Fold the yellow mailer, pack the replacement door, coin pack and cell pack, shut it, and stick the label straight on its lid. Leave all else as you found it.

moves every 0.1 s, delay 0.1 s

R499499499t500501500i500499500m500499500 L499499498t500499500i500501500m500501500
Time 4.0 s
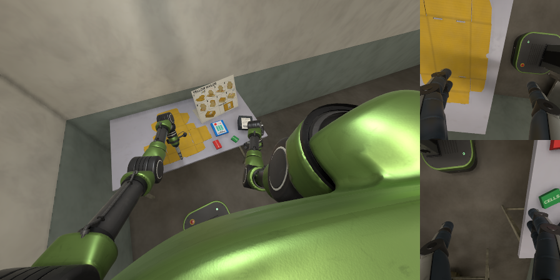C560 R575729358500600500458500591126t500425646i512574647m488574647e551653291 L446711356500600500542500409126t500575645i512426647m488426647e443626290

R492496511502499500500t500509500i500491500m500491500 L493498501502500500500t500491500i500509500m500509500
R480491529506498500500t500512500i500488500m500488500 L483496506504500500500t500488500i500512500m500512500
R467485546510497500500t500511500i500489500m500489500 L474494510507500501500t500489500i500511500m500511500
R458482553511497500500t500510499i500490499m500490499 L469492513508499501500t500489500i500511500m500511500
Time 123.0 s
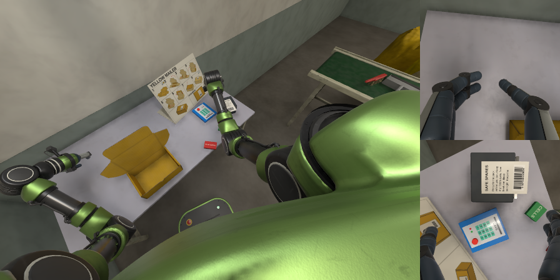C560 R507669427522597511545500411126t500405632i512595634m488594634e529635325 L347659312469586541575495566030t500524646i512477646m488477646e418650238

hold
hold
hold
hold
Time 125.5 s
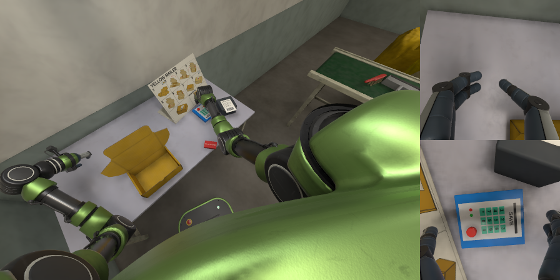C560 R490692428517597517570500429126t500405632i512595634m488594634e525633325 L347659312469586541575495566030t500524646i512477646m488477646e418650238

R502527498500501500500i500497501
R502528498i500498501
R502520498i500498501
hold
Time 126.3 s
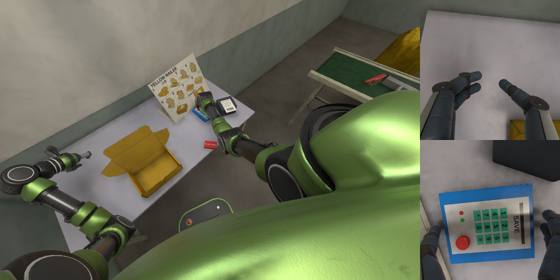C560 R491702428517597517569500428126t500409635i512590636m488590637e524633326 L347659312469586541575495566030t500524646i512477646m488477646e418650238

Rt500513509i500487509m500487509
Rt500513509i500487509m500486509
Rt500510505i500490505m500490505
Rt500505501i500498500m500496501
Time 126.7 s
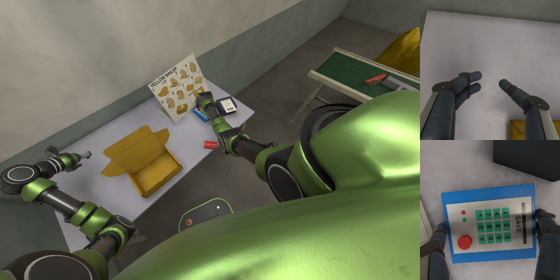C560 R491702428517597517569500428126t500417642i512581643m488582643e524633326 L347659312469586541575495566030t500524646i512477646m488477646e418650238

Rt500513504i500492502m500490503
Rt500522508i500486505m500483506
Ri500485505
Rt500521507i500484505m500483506
Rm500482506
hold
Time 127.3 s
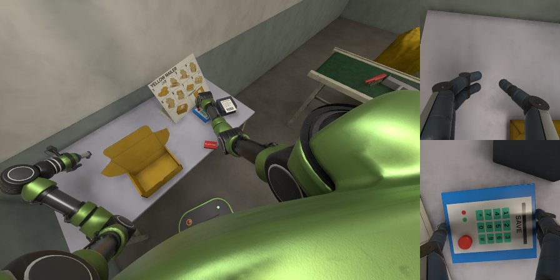C560 R491702428517597517569500428126t500419641i512580642m488580642e524633326 L347659312469586541575495566030t500524646i512477646m488477646e418650238

Rt500521507
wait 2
R500485499
R499472496
R492465479
R486468459500499500500
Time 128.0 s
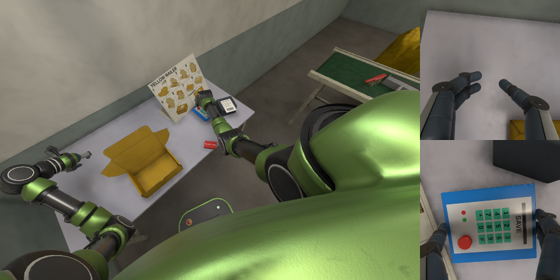C560 R490697427517597517569500428126t500419642i512580642m488580642e525634325 L347659312469586541575495566030t500524646i512477646m488477646e418650238

R482475441
R484478433500497499500
R488486429499495499500
R491493427498491498500
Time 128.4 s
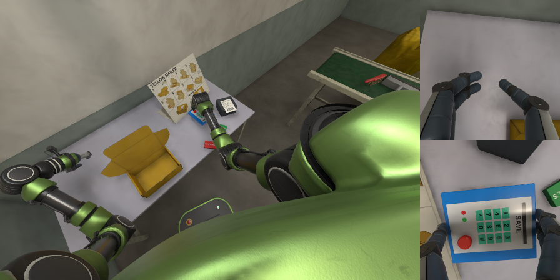C560 R485688407517597518572500430126t500419642i512580642m488580642e527645308 L347659312469586541575495566030t500524646i512477646m488477646e418650239

R494500426497487498500
R496504426497484498500
R499506426497481498500
R501507425497478498500
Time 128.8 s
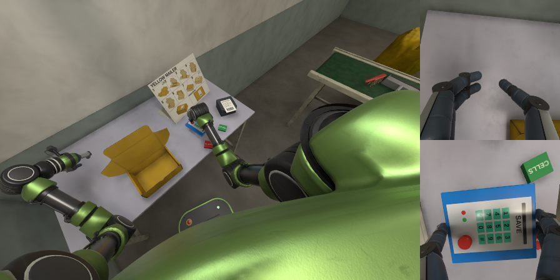C560 R483689383516597518582497442126t500419642i512580642m488580642e533652291 L347659313469586541575495566030t500524646i512477646m488477646e418650239

R503506425497477499500
R504504425497475499500
R506501426498475499500
R508498426498474499500
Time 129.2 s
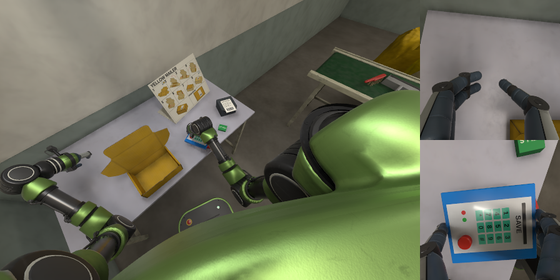C560 R484690363513597520593495463126t500419642i512580642m488580642e540655278 L347659313469586541575495566030t500524646i512477646m488477646e418650239

R510494426499474500500
R511492430499475501500
R509493449499482501500
hold
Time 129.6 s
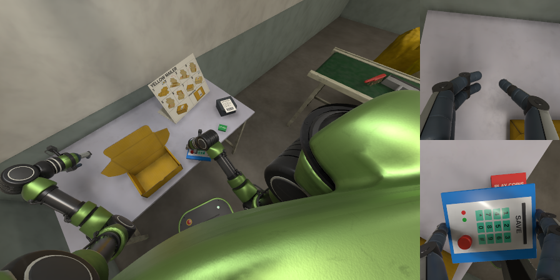C560 R486689340508597522599495490126t500419642i512580642m488580642e551656263 L347659313469586541575495566030t500524646i512477646m488477646e418650239

R502498490499496500500
hold
Rt500520507i500484506
hold
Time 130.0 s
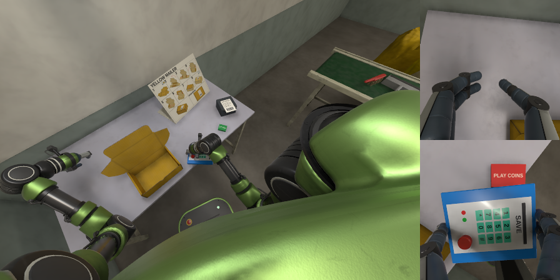C560 R487688336506597522600494496126t500419642i512580642m488580642e555655259 L347659313469586541575495566030t500524646i512477646m488477646e418650239

hold
hold
R501497499 L501496499
R501491499e500492500 L501491499e500492500
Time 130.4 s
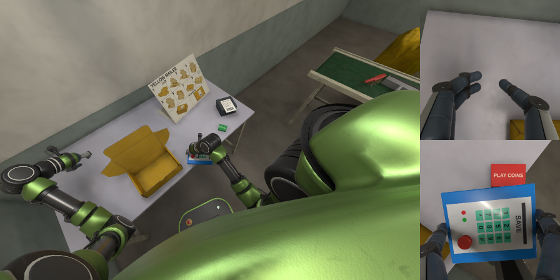C560 R487688336506597522600494496126t500419641i512580643m488580642e555655259 L347659313469586541575495566030t500524646i512477646m488477646e418650239

R501484499e500484500 L501484499e500484500
R501476499e500476500 L501476499e500476500
R501471499e500473500 L501470499e499472501
R501466499e499472501 L501466499e498471502
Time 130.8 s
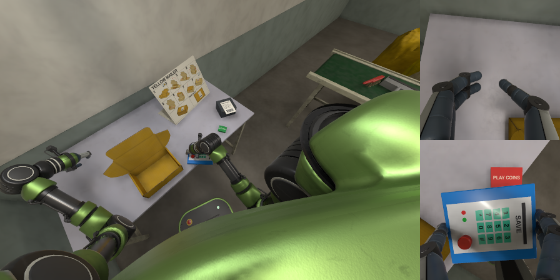C560 R487688336506597522600494496126t500419642i512580643m488580642e555655259 L347659313469586541575495566030t500524646i512477646m488477646e418650239

R501466500e499472502 L501465500e498471502
R501468500e499472501 L501468500e498471501
R501470500e499472501 L501469500e499471501
R501470500e500472500 L501470499e500471500
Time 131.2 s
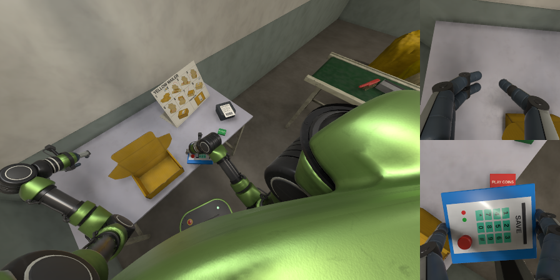C560 R487686336506597522600494496126t500419642i512580643m488580642e555655259 L347657313469586541575495566030t500524646i512477646m488477646e417650239

R501470499e500472500 L501470499e500471500
R501471499e500472500 L501472499e500472500
R501472499e500472500 L501472499e500472500
R501472499e500472500 L501472499e500472500
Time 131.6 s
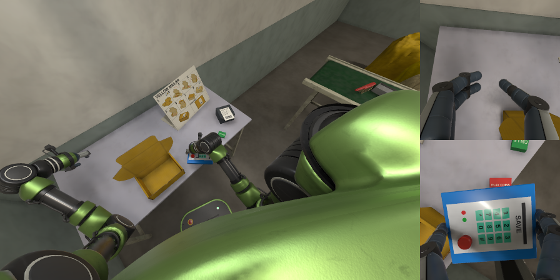C560 R487686336506597522600494496126t500419641i512580643m488580642e555655259 L347657313469586541575495566030t500524646i512477646m488477646e417650239

R501472500e500472500 L501471500e500472500
R501471500e500472500 L501471500e500472500
R501471500e500472500 L501471500e500472500
R501470499e500472500 L501470499e500472500
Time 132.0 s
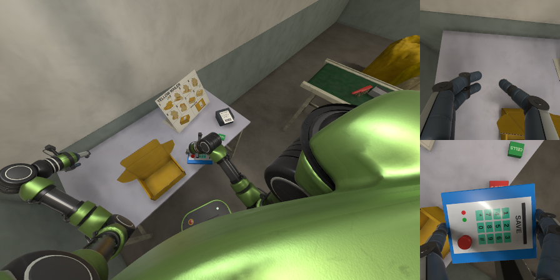C560 R487687336506597522600494496126t500419642i512580643m488580642e555655259 L347657313469586541575495566030t500524646i512477646m488477646e417650239

R501472499e500472500 L501471499e500472500
R501473499e500472500 L501472499e500472500
R501476499e501472499 L501476499e502473499
R501481499e501476499 L502482499e502477499
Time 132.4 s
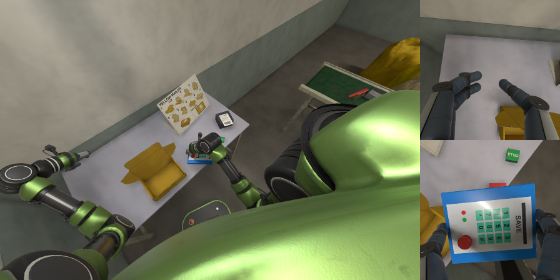C560 R487687336506597522600494496126t500419642i512580643m488580642e555655259 L347658313469586541575495566030t500524646i512477646m488477646e417650239

Re501484499 L502489499e502485499
hold
hold
hold
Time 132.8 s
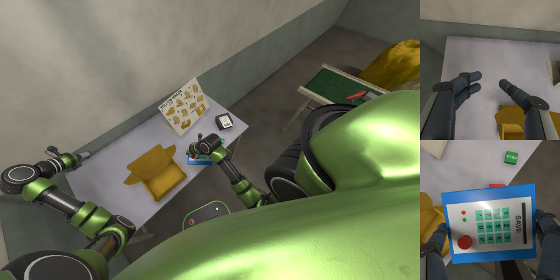C560 R487689336506597522600494496126t500419642i512580643m488580642e555655259 L347659313469586541575495566030t500524646i512477646m488477646e418650239

R481509496500492501500
R462520491500484501500
R446528485500477501500t500519507i500483506m500482507
R441531481501475501500
R440531477500475502500
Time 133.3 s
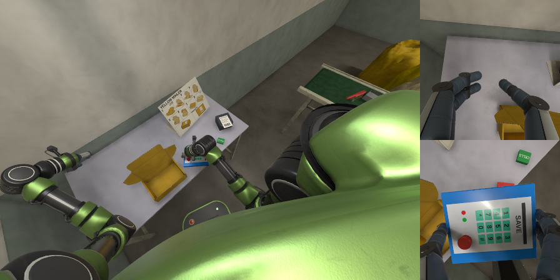C560 R478694334503597522599495509126t500419641i512579643m488580642e553656262 L347659313469586541575495566030t500524646i512477646m488477646e418650239

R441531472500475502500
R443530468500476503500
R445529464500476503500
R447528461499477503500
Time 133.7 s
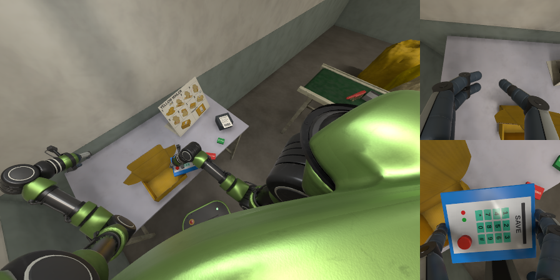C560 R456705324495597523592496538126t500419641i512579643m488580643e546656269 L347659313469586541575495566030t500524646i512477646m488477646e418650239

R449528457499477503500
R452527455499477503500
R456525454499479503500
R469517465499485503500
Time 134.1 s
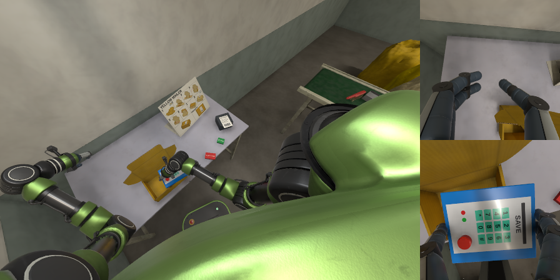C560 R442713313488597520582498558126t500419641i512579643m488580643e540656272 L347659313469586541575495566030t500524646i512477646m488477646e418650239

hold
R495502492
hold
hold
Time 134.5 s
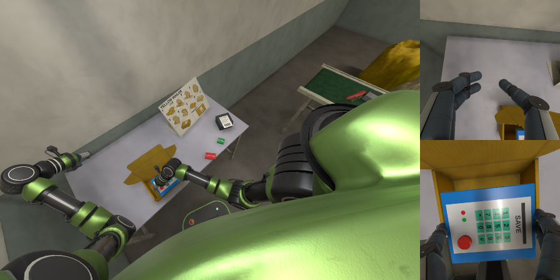C560 R434718304484597518573500568126t500419641i512579643m488580643e536655273 L347659313469586541575495566030t500524646i512477646m488477646e418650239

hold
R489506513500499500500
R478514525
R473527530
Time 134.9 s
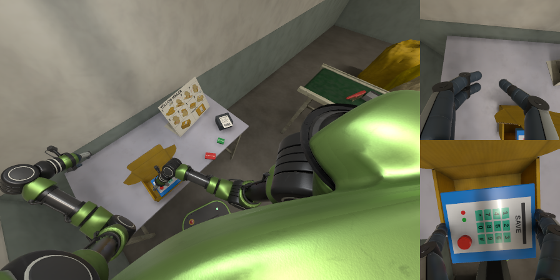C560 R432719306483597518573500568126t500419641i512579643m488580643e531655275 L347659313469586541575495566030t500524646i512477646m488477646e418650239

R478538525
R487549514 L501499500
R495553507
R500551501
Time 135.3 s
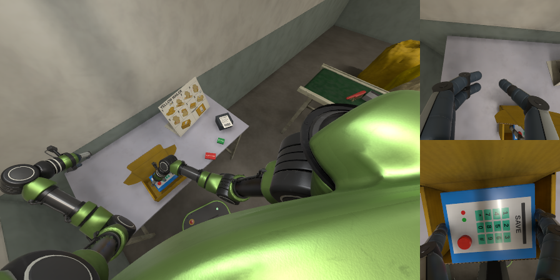C560 R425730313484597517573500569126t500419641i512579643m488580643e523652280 L347659313469586541575495566030t500524646i512477646m488477646e418650239

R502543500
R502528499
R502514499
Rm500483506
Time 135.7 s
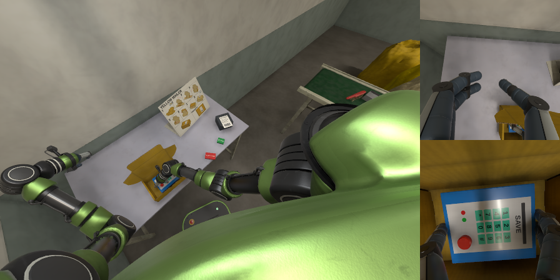C560 R424745314483597518573500569126t500419641i512579643m488580643e515649284 L347659313469586541575495566030t500524646i512477646m488477646e418650239

hold
hold
hold
R501500500
R501502500
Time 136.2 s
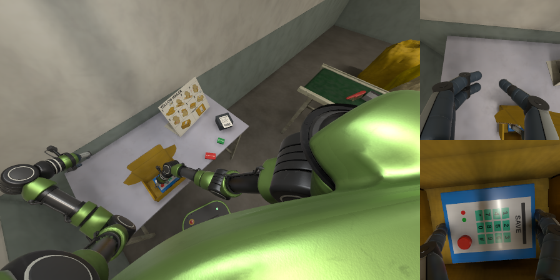C560 R425746313483597518573500569126t500419641i512579643m488580643e515649284 L347659313469586541575495566030t500524646i512477646m488477646e418650239

R501504500
R501506499
R501505499
hold
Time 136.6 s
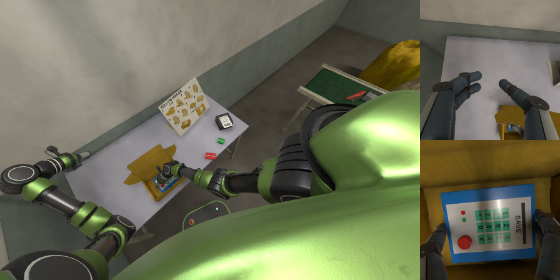C560 R425748313483597518573500569126t500419641i512579643m488580643e514649284 L347659313469586541575495566030t500524646i512477646m488477646e418650239

R502499499
hold
hold
hold
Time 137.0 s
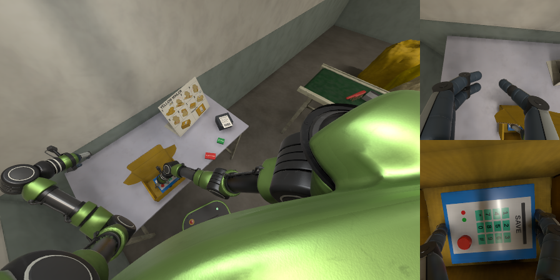C560 R424748314483597518573500569126t500419641i512579643m488580643e514649284 L347659313469586541575495566030t500524646i512477646m488477646e418650239

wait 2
Rt500511505i500491504m500491504
R501499500t500501500i500499500m500499500
Rt500499499i500501499m500501499
Rt500498498i500503498m500503498
Rt500497498i500503498m500503498
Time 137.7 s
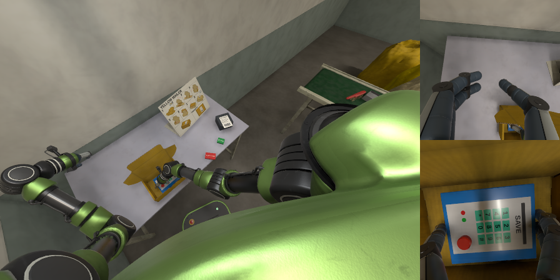C560 R425748313483597518573500569126t500417640i512581642m488582641e514649284 L347659313469586541575495566030t500524646i512477646m488477646e418650239

Ri500503498
Ri500503498m500503498
Rt500498499i500503498m500503498
Rt500497499i500504498m500503498
hold
Rt500498499
hold
R501497499m500501500
R501483499
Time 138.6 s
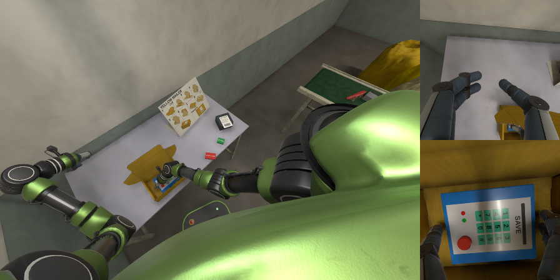C560 R425748314483597518573500569126t500411637i512587638m488587638e514649284 L347659313469586541575495566030t500524646i512477646m488477646e418650239

R501466499
R502451500
R503444499
R503442500
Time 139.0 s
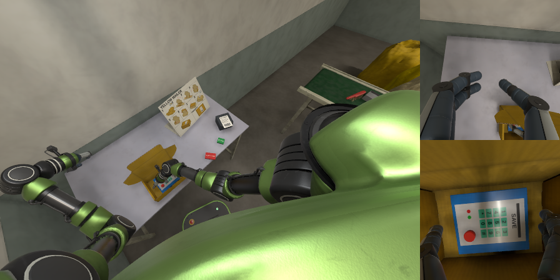C560 R425739313483597518573500569126t500411637i512587638m488588638e519651282 L347659313469586541575495566030t500524646i512477646m488477646e418650239

R505444499t500504503i500497502m500496503
R523455494t500512508i500489507m500487508
R545468488501500500500t500512508i500489507m500487508
R563476490505497501500t500513506i500489507m500487506
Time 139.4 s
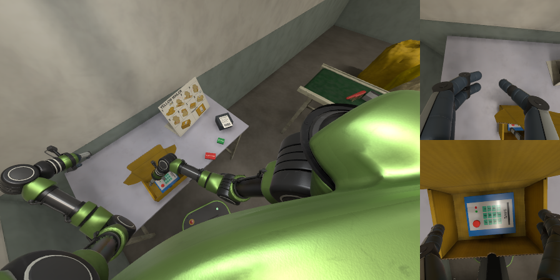C560 R428720313483597518573500569126t500417641i512582642m488582642e530654277 L347659313469586541575495566030t500524646i512477646m488477646e418650239

R569477496511493502500t500515503i500489504m500487503
R556479514520487503500t500514501i500488502m500489501
R539482531528481504500t500511499i500488500m500487500
R521484544533476504500t500510500i500489500m500489500
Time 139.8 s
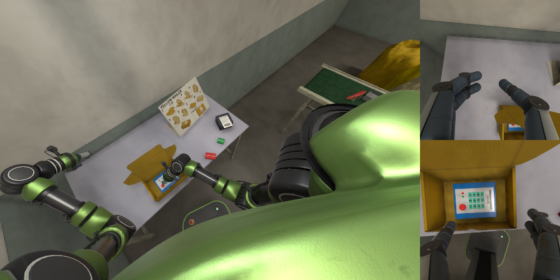C560 R447713314478593529567493574115t500435646i512568647m488566647e547656268 L347659313469586541575495566030t500524646i512477646m488477646e418650239

R511485548536474503500t500511500i500489500m500488500
R505484546537473501500t500512500i500488500m500488500
R503483542537473500500t500511500i500489500m500489500
R502483538536472498500t500504500i500490500m500495500
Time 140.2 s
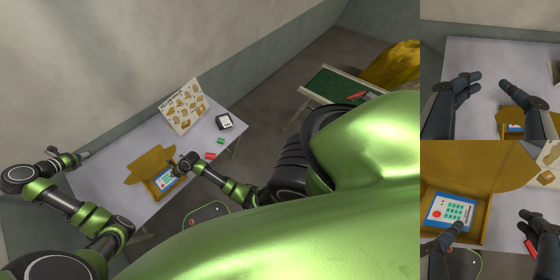C560 R450709327465578551547468582092t500446646i512556647m488554647e551656266 L347659313469586541575495566030t500524646i512477646m488477646e418650239

R502483534535471497500t500504500i500496500m500496500
R501485530535470495500t500501500i500499500m500499500
R500487527534470493500t500508500i500496500m500494500
R500489523533470491500t500502500i500498500m500498500
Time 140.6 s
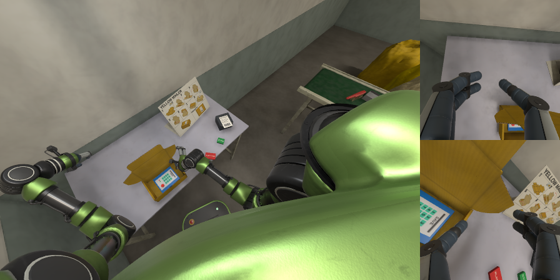C560 R449702341445554564517432571078t500452646i512548647m488547647e552656265 L347659313469586541575495566030t500524646i512477646m488477646e418650239

R500490520532470489500t500508500i500493500m500493500
R502493515531470487500t500497500i500500499m500501500
R503496512531469486500i500501500
R505500509530469485500
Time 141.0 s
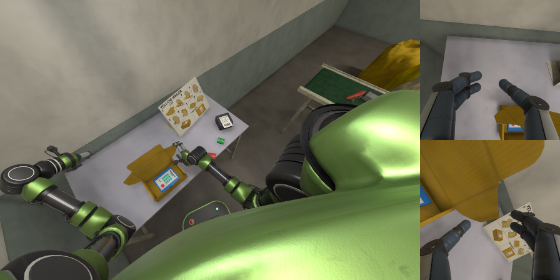C560 R449699347429539559487411543070t500456646i512544646m488543647e551656265 L347659313469586541575495566030t500524646i512477646m488477646e418650239

R506504508528468483500
R509507506527468482500
R511510505526468480500
R515514503525469479500
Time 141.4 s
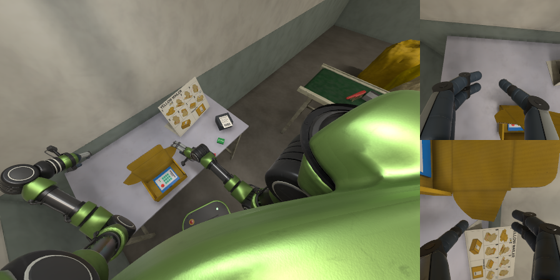C560 R450700350418536545465407510076t500453646i512546647m488545647e550656265 L347659313469586541575495566030t500524646i512477646m488477646e418650239

R517516502524469478500
R521518502523469476500
R525520503522469475500
R529522504520469474500
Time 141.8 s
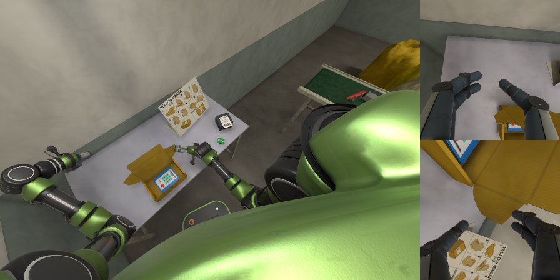C560 R456706350416548524446424465076t500453646i512546647m488545647e549656265 L347659313469586541575495566030t500524646i512477646m488477646e418650239

R532523504519469473500
R536524505517469471500
R540523506517469470500
R545523508515470469500
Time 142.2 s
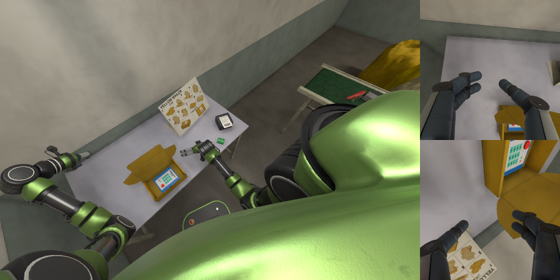C560 R466714352428569509446451431076t500453646i512546647m488545647e548656266 L347659313469586541575495566030t500524646i512477646m488477646e418650239

R548522509514470469500
R551520511513470468500
R553518513512470467500
R556515514511471466500
